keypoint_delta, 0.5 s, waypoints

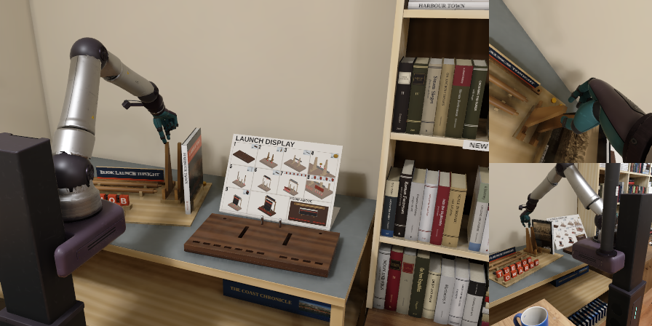R -309 555 1737, 17 99 -3, 14 0 99, 21, tips 15 22 124, 15 72 126, 6 43 75, -10 41 66, -21 39 60. Base. Camera 802, 0 36 93, 100 1 0

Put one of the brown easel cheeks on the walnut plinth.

R499528499502500511500500493t500506500i500492500m500500500r500500500l500500500 B500500500
